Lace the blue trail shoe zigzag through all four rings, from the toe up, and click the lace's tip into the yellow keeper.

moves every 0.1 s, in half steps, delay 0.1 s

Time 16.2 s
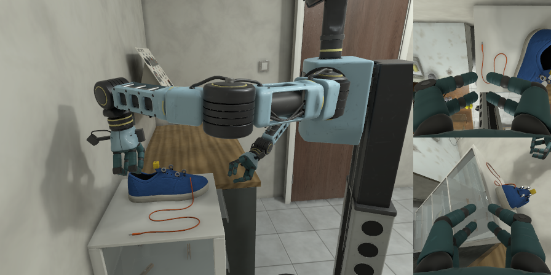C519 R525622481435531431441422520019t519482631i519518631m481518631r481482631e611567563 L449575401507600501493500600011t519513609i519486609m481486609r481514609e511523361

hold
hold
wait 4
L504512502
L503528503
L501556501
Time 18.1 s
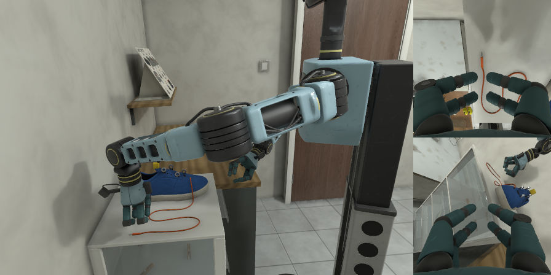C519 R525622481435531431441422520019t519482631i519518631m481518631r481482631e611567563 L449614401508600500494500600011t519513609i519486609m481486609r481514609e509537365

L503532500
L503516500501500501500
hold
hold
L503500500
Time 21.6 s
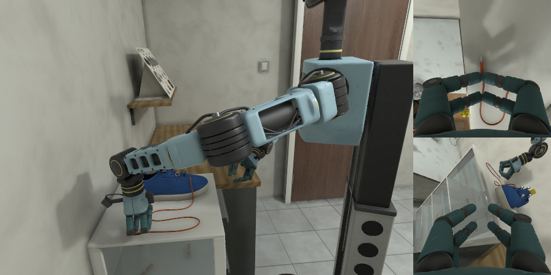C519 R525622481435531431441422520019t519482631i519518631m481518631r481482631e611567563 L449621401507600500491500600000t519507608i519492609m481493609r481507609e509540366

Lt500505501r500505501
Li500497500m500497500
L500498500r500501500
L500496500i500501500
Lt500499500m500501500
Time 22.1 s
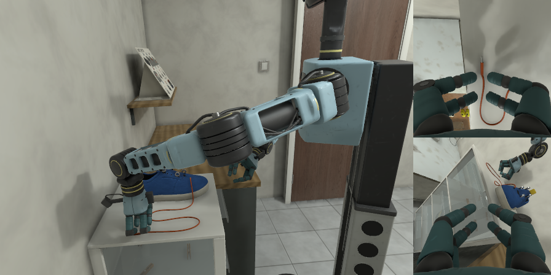C519 R525622481435531431441422520019t519482631i519518631m481518631r481482631e611567563 L449621401507600500491500600013t519515609i519485609m481485609r481514609e509540366

hold
Lr500499500
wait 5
L503502500501498499500t500495500i500505500m500505500r500495500
L501506499
Lt500495500i500505500m500505500r500495500
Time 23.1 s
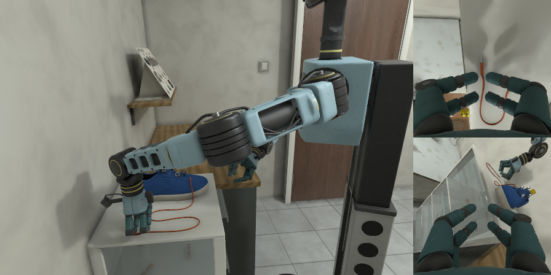C519 R525621481435531431441422520019t519482631i519518631m481518631r481482631e611567563 L449621401507600501491500600007t519511609i519488609m481488609r481511609e509540367

L503502500t500495500i500505500m500505500r500495500
Lt500495500i500505500m500505500r500495500
Lt500499500i500501500m500501500r500499500
Lt500498498i500504498m500504498r500496497
Lt500498498i500503498m500503498r500497498
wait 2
L503496500r500497498
hold
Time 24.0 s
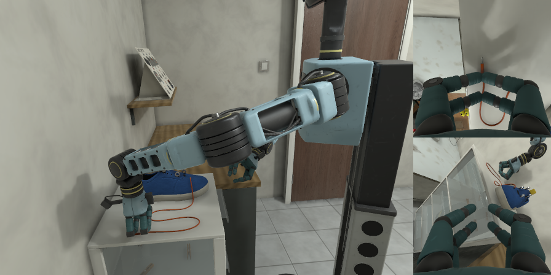C519 R525622481435531431441422520019t519482631i519518631m481518631r481482631e611567563 L449622401507600501490500600000t519506609i519493609m481494609r481506609e509540367

L501494499
hold
Lt500499499
L503496500i500502498m500502498r500498498
hold
hold
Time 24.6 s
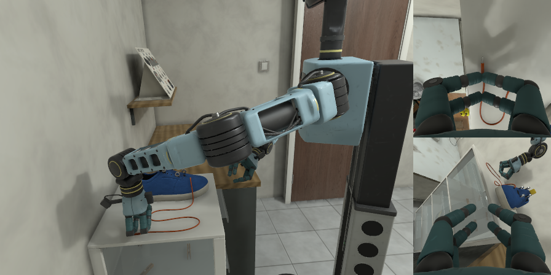C519 R525622481435531431441422520019t519482631i519518631m481518631r481482631e611567563 L449621401507600501490500600000t519506609i519493609m481494609r481506609e509540367

hold
Li500501499
hold
Lt500499499
Lm500501499
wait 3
Lt500500499i500501499m500501499r500500499
Lt500504500i500497500m500497500r500503500
Lt500508500i500493500m500493500r500507500
Lt500508501i500493501m500492501r500508501
Lr500506500
Lt500502500m500497500r500503500
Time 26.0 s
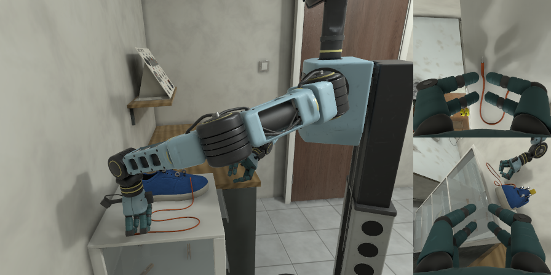C519 R525622481435531431441422520019t519482631i519518631m481518631r481482631e611567563 L449621401507600501490500600010t519514609i519487609m481487609r481513609e509540367

Li500499500m500499500
hold
L501498501t500499500m500501500r500499500
hold
Li500501500
hold
L503498500
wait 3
L503502500499500501500t500495500i500505500m500505500r500495500
L504504502
L504504502t500495500i500505500m500505500r500495500
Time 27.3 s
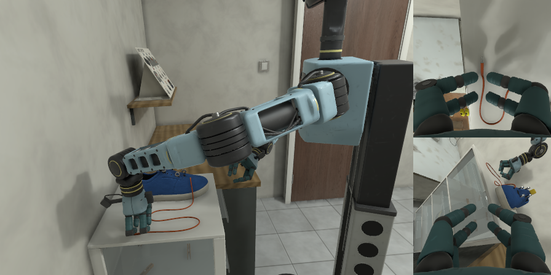C519 R525622481435531431441422520019t519482631i519518631m481518631r481482631e611567563 L449621401507600501490500600009t519513609i519487609m481487609r481513609e509540367

Lt500495500i500505500m500505500r500495500
Lt500495500i500505500m500505500r500495500
Lt500499499i500502499m500502499r500499499
Lt500498499i500503498m500503498r500497498
Li500504498m500503498
hold
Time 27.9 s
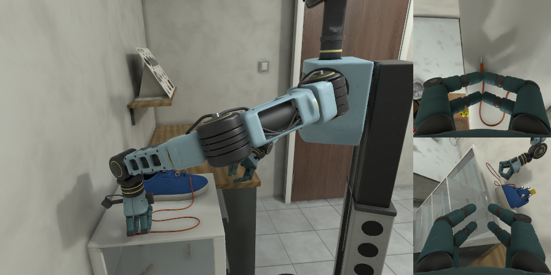C519 R525622481435531431441422520019t519482631i519518631m481518631r481482631e611567563 L449622402507600500490500600000t519506609i519494609m481494609r481506609e509540367

Li500503498
L503496500
hold
L503494500
Lt500499499i500502498
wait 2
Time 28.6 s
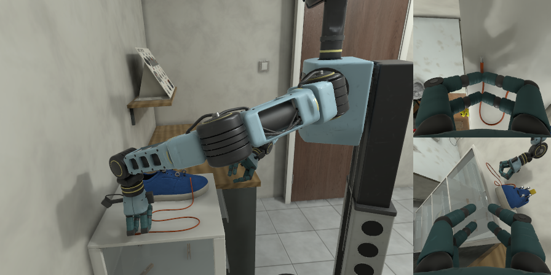C519 R525622481435531431441422520019t519482631i519518631m481518631r481482631e611567563 L449621402507600500490500600000t519506609i519494609m481494609r481506609e509540366

hold
Lt500499499
Lr500498499
Li500502498
Lm500502498
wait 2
Lt500500499i500501499m500501499r500499499
Lt500504500i500497500m500497500r500503500
Lt500507500i500492500m500493500r500507500
Lt500508500i500492500m500492500r500508500
Lt500505500
Lm500497500r500503500
L500498500500498500500i500499500
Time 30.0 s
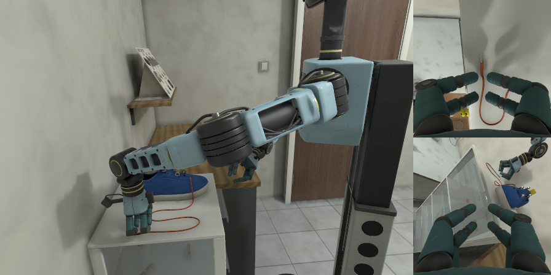C519 R525622481435531431441422520019t519482631i519518631m481518631r481482631e611567563 L449621402507600500490500600012t519515609i519486609m481486609r481514609e509540366

L500496500t500499500
L500496500i500501500m500501500r500499500
hold
hold
hold
hold
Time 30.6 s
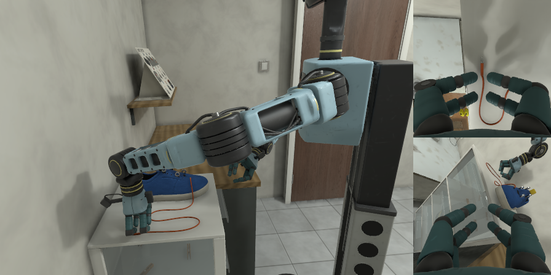C519 R525622481435531431441422520019t519482631i519518631m481518631r481482631e611567563 L449621401507600500489500599011t519514609i519486609m481486609r481514609e509540367

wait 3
L503502500501500501500t500495500i500505500m500505500r500495500
L504504499501502501500
L504504499t500495500i500505500m500505500r500495500
Lt500495500i500505500m500505500r500495500
Lt500495500i500505500m500505500r500495500
Lt500500499i500501499m500501499r500499499
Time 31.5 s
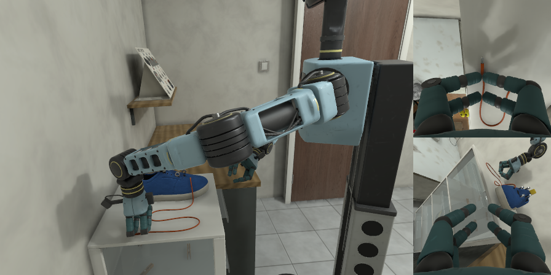C519 R525622481435531431441422520019t519482631i519518631m481518631r481482631e611567563 L449622401506600501490500600000t519507609i519492609m481492609r481507609e509540366

Lt500497498i500505497m500505497r500495497
Lt500498499i500503498m500503498r500497498
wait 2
L503496500
hold
L503494500
Lt500499499
Lr500498499
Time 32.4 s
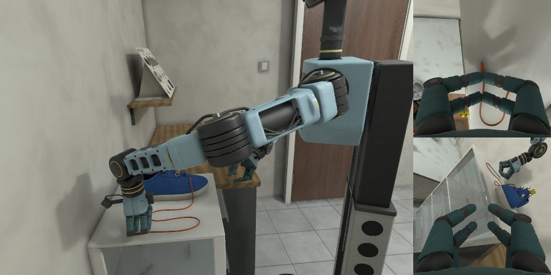C519 R525622481435531431441422520019t519482631i519518631m481518631r481482631e611567563 L449621401506600501490500600000t519506609i519494609m481494609r481506609e509540366

hold
Li500502498m500502498
Lt500499499
hold
hold
Li500501499
hold
Lt500500499r500499499
Lm500501499
hold
Li500502499
Lt500499500
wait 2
Li500501499m500501499r500499499
Lt500503500i500497500m500497500r500503500
Lt500507500i500493500m500493500r500507500
Lt500507500i500493500m500493500r500508500
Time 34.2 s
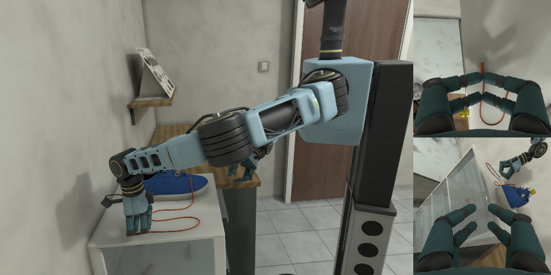C519 R525622481435531431441422520019t519482631i519518631m481518631r481482631e611567563 L449621401506600501490500600000t519508609i519492609m481492609r481508609e509540366

hold
Lr500503500
Lr500500501
L501496501r500499500
hold
L501496501499500499500
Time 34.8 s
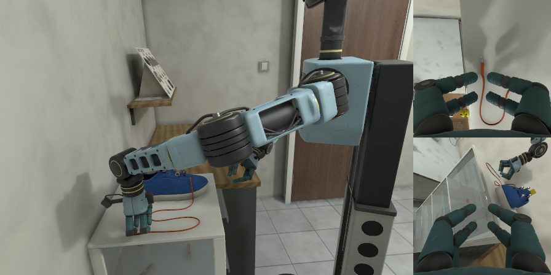C519 R525622481435531431441422520019t519482631i519518631m481518631r481482631e611567563 L449621401506600501490500600012t519514609i519486609m481486609r481514609e509540366

hold
hold
L503498500
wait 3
L503502500501500501500t500495500i500505500m500505500r500495500
L503506500
L503506500m500505500r500495500
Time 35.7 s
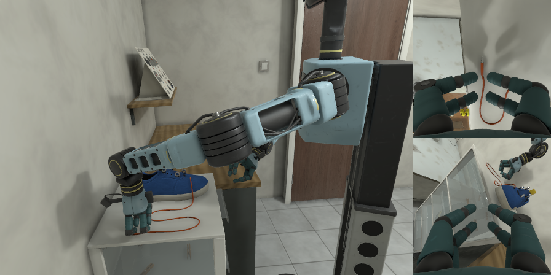C519 R525622481435531431441422520019t519482631i519518631m481518631r481482631e611567563 L449621401507600501490500600010t519513609i519487609m481486609r481513609e509540367

Lt500495500i500505500m500505500r500495500
Li500505500m500505500r500495500
Lt500495500i500505500m500505500
Lt500499500i500502499m500502499r500498499
Lt500498499i500503498m500503498r500497498
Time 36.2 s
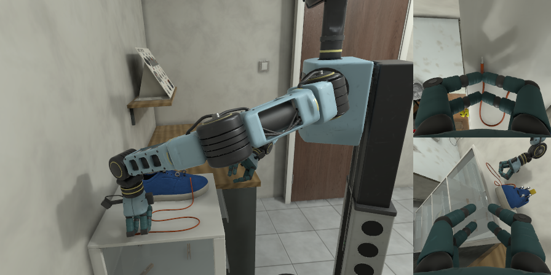C519 R525622481435531431441422520019t519482631i519518631m481518631r481482631e611567563 L449622401507600501490500600000t519506609i519493610m481493610r481506610e509540367

Lr500496498
Lm500503498r500496498
L503496500
hold
L503494500
Lr500497498
hold
Lm500502498r500498498
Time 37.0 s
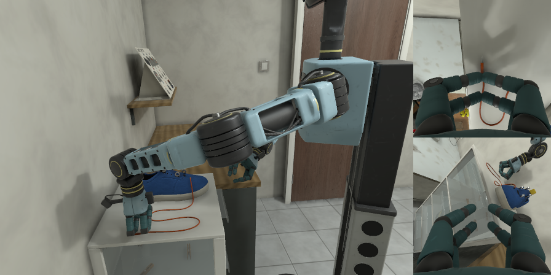C519 R525622481435531431441422520019t519482631i519518631m481518631r481482631e611567563 L449621401507600501490500600000t519506609i519493609m481493609r481506610e509540366

Lt500499499i500502498
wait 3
Lt500499499r500498498
hold
Lm500502498
hold
hold
Lm500501499
Lr500499499
hold
hold
Lt500500499i500500499m500501499r500500499
Lt500504500i500497500m500497500r500504500
Lt500508500i500493500m500493500r500508500
Lt500508500i500492500m500492500r500508500
Lt500505500i500494500
Li500497500m500497500
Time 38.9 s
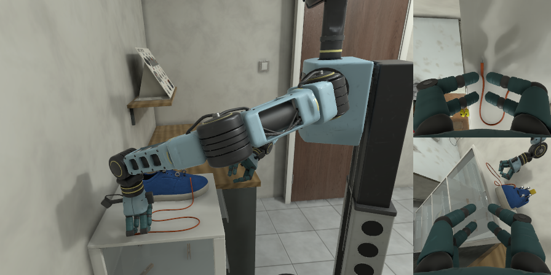C519 R525622481435531431441422520019t519482631i519518631m481518631r481482631e611567563 L449621401507600501490500600011t519514609i519487609m481487609r481513609e509540366

L501496501500498500500r500501500
Lt500499500m500501500
L501494501i500501500r500499500
L503496500500498500500
hold
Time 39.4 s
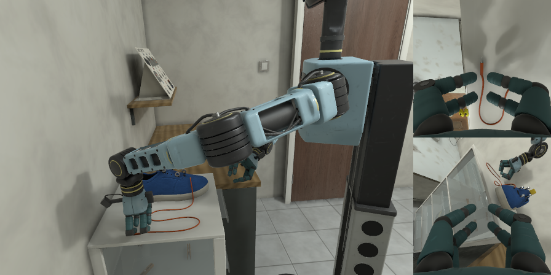C519 R525622481435531431441422520019t519482631i519518631m481518631r481482631e611567563 L449621402507600501489500599012t519514609i519485609m481486609r481515609e509540366

hold
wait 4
L508506500
L516514502500502500500
L518518502
L514516500
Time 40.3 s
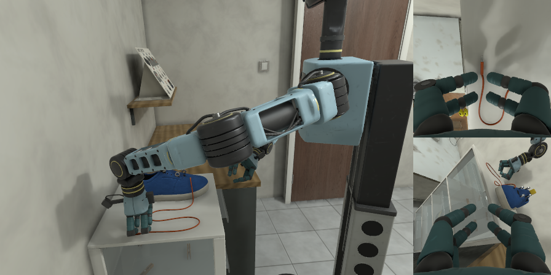C519 R525622481435531431441422520019t519482631i519518631m481518631r481482631e611567563 L450622402507600501489500599012t519514609i519486609m481486609r481514609e509540366

hold
L506504500
hold
hold
hold
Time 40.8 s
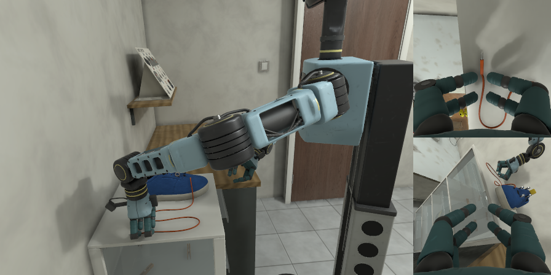C519 R525622481435531431441422520019t519482631i519518631m481518631r481482631e611567563 L452624402507600501490500599012t519514609i519486609m481486609r481514609e510541365

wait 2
L503500500499502501500t500495500i500505500m500505500r500495500
L503502500
L503502500t500495500i500505500r500495500
Lt500495500i500505500m500505500r500495500
Lt500495500i500505500m500505500r500495500
Li500504500r500496500
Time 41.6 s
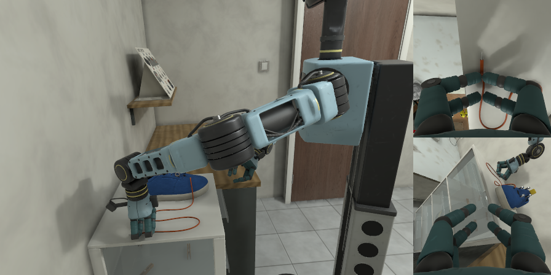C519 R525622481435531431441422520019t519482631i519518631m481518631r481482631e611567563 L452624402507600500491500600000t519507609i519492609m481492609r481508609e510541365

Lt500499499i500502499m500502499r500498499
Lt500497498i500505497m500504497r500495497
Lt500496497i500506496m500505496r500494496
Li500506496m500506496r500494496
L503496500i500507495m500506496r500494496
Lm500507495r500494495
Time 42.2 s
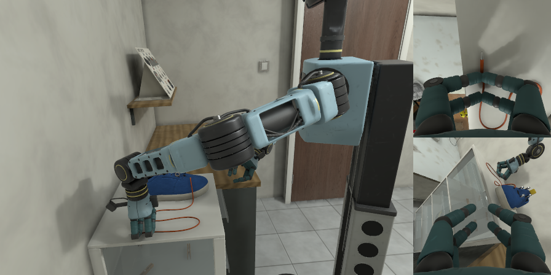C519 R525622481435531431441422520019t519482631i519518631m481518631r481482631e611567563 L452624402506600500490500600000t519506609i519494609m481494609r481505609e510541365

Lt500495496i500508494r500493494
L503496500m500507495
Lt500494496i500509493m500508494r500492494
L503496500i500510493
Lt500493495i500510492m500509493r500491493
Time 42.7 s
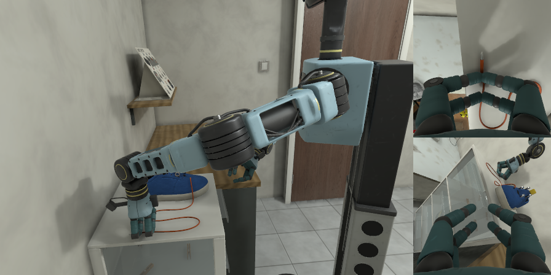C519 R525621481435531431441422520019t519482631i519518631m481518631r481482631e611567563 L452624402506600500490500600000t519506609i519494609m481494608r481505609e510541365

Li500511492
Li500511491m500510492r500490492
hold
L503492500
L503480500e496486501
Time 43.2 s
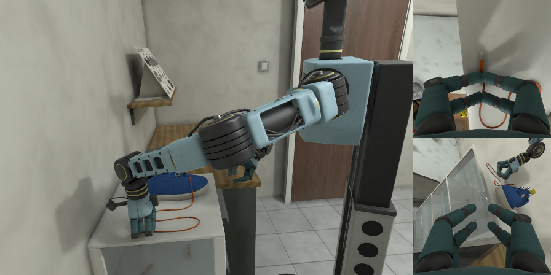C519 R525622481435531431441422520019t519482631i519518631m481518631r481482631e611567563 L452624402507600500490500600000t519505609i519494609m481495608r481505608e510541365

L513468507499508501500
L532460516494520503500
L556456527490534504500
L578450538486550505500
L594448546481560507500
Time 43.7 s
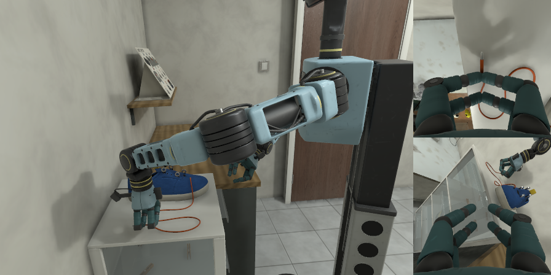C519 R525622481435531431441422520019t519482631i519518631m481518631r481482631e611566563 L456618404505600497500503600000t519505609i519494609m481495608r481505608e511536362

L602446552480568508500
L602446552479568507500
L595448550480566505500
L582452546482560504500
L566454542484554504500
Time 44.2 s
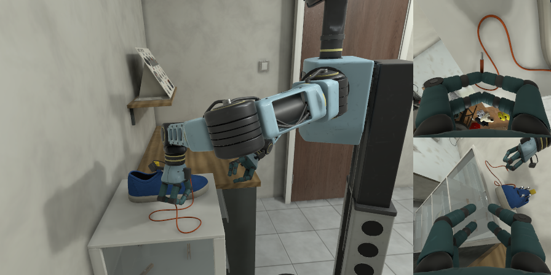C519 R525621481435531431441422520019t519482631i519518631m481518631r481482631e611566563 L475607414494598483543517588000t519505609i519494609m481495608r481505608e513532358

L547452543484550504500
L526446550486550505500
L509436558483554505500
L494426566481560507500
L487420570481562507500
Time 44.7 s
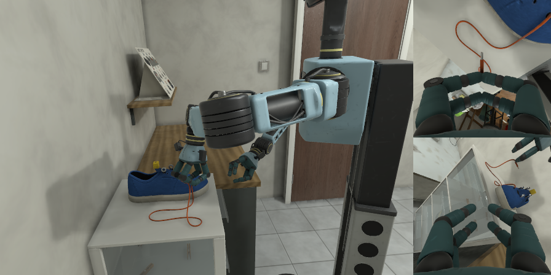C519 R525621481435531431441422520019t519482631i519518631m481518631r481482631e611566563 L484596424482596477572529563000t519505609i519494609m481495608r481505608e509529363

L483422569481560507500
L483430563484554507500
L486442555486546505500
L488460545489538505500
L492480535490530504500
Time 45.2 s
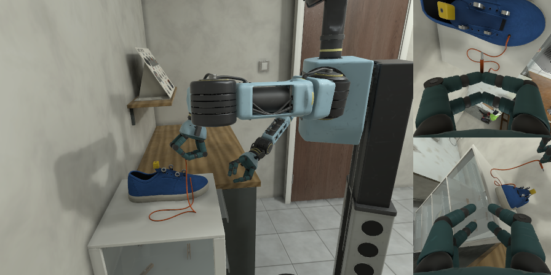C519 R525622481435531431441422520019t519482631i519518631m481518631r481482631e611566563 L480581438468591475589538525000t519505609i519494609m481495608r481505608e504522375

L495508527494522503500e492496530
L498540521496514501500e492508527
L501562516499508501500
L503574511
L504570510
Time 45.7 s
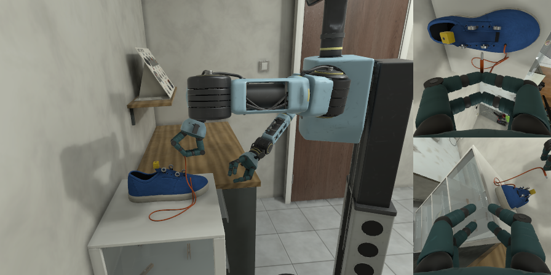C519 R525621481435531431441422520019t519482631i519518631m481518631r481482631e611566563 L478584444463590476591540509000t519505609i519494609m481495608r481505608e502522382

L504564510
L505550509
L504536507
L504522504
hold
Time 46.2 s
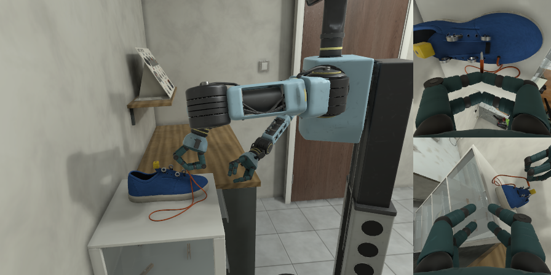C519 R525622481435531431441422520019t519482631i519518631m481518631r481482631e611566563 L479596446462589476591540508000t519505609i519494609m481495608r481505608e502528385

L503504500
hold
hold
hold
hold
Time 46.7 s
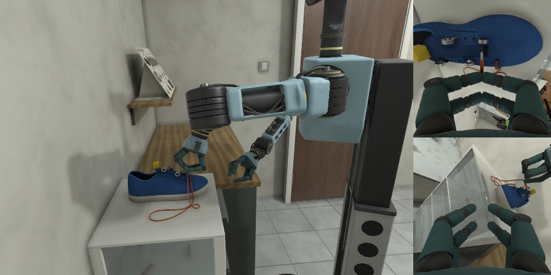C519 R525622481435531431441422520019t519482631i519518631m481518631r481482631e611566563 L479598446462590476591540508000t519505609i519494609m481495608r481505608e502528386

hold
hold
hold
L502498496
hold
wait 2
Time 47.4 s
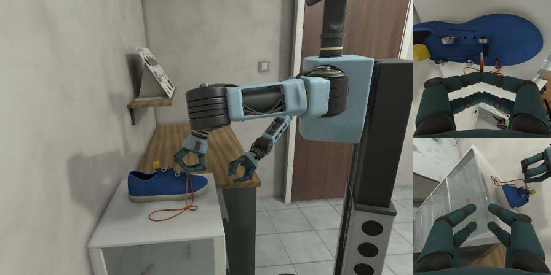C519 R525622481435531431441422520019t519482631i519518631m481518631r481482631e611566563 L479598446462590476591540508000t519505609i519494609m481495608r481505608e502528385

hold
L499510499504502504500
L496520498508502506500
L494530500513504507500
L493530501511504506500
L491526505
